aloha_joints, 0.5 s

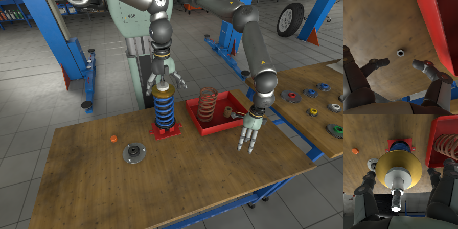R joints 115 8 -115 109 -62 17 99, 445 4 275, 0 -1 -100, -1 100 -1, 122, tips 0 -70 147, 23 93 137, 0 70 148, -23 91 138. L joints 80 28 -121 47 -57 16 78, 639 358 46, 0 0 -100, -78 62 1, 47, tips 0 33 129, 23 -103 129, 0 -31 130, -23 -103 129. Torso joints 770. Base. Camera 990 -126 686, -67 20 -72, 30 95 -2
[1.399, 0.484, -2.116, 0.814, -0.993, 0.288, 1.359, 0.37, 0.000, 0.033, 0.129, 0.023, -0.103, 0.129, 0.000, -0.031, 0.130, -0.023, -0.103, 0.129, 2.011, 0.135, -2.009, 1.896, -1.090, 0.295, 1.731, 0.97, 0.000, -0.070, 0.147, 0.023, 0.093, 0.137, 0.000, 0.070, 0.148, -0.023, 0.091, 0.138, 0.770, 0.000, 0.000, 0.000]

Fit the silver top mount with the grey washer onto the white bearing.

[1.400, 0.485, -2.115, 0.815, -0.994, 0.287, 1.360, 0.38, 0.000, 0.034, 0.129, 0.023, -0.103, 0.129, 0.000, -0.031, 0.130, -0.023, -0.103, 0.129, 2.022, 0.139, -1.999, 1.899, -1.099, 0.308, 1.731, 0.96, 0.000, -0.068, 0.145, 0.023, 0.103, 0.129, 0.000, 0.068, 0.147, -0.023, 0.103, 0.130, 0.770, 0.000, 0.000, 0.000]
